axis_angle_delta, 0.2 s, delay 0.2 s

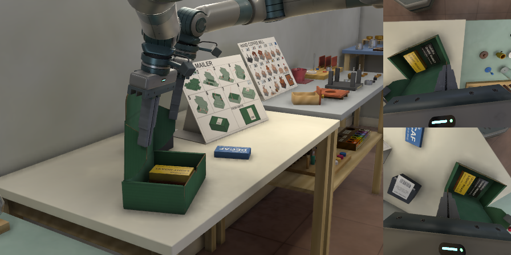R 678 -33 963, 20 7 -98, -40 92 -2, 2. L 636 209 962, 20 0 -98, 7 100 2, 2. Base. Camera 130 1098 1278, 38 -88 -27, -92 -39 -2

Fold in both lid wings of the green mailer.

right position: -3.6 0.7 -2.7; rotation: 0.27 -0.74 -0.61 23.1; gripper: 0.0
left position: -3.2 -1.9 -2.7; rotation: 0.01 -0.80 0.60 23.3; gripper: 0.0
base: 0.0 0.0 0.0
